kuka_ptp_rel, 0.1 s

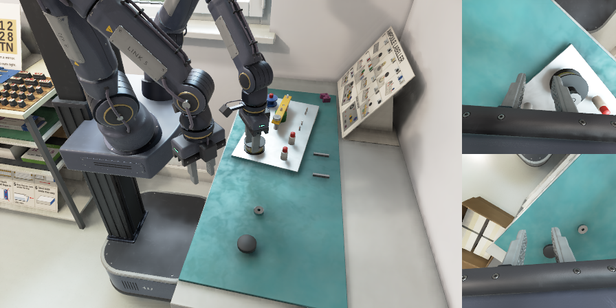R joints -36 4 -53 128 -21 45 40, 306 -307 179, 1 2 -100, 68 74 2, 35. L joints -50 56 -16 94 -3 44 71, 402 -80 100, -1 1 -100, -49 87 1, 38. Torso joints 530. Base. Camera 461 -833 714, -12 74 -66, 99 16 0

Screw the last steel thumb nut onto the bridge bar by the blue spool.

R: PTP_REL {A1 2.47, A2 -2.29, A3 -1.80, A4 -1.28, A5 -1.43, A6 1.37, A7 -7.10}
L: PTP_REL {A1 -0.66, A2 3.84, A3 0.55, A4 -5.90, A5 0.62, A6 2.37, A7 1.24}
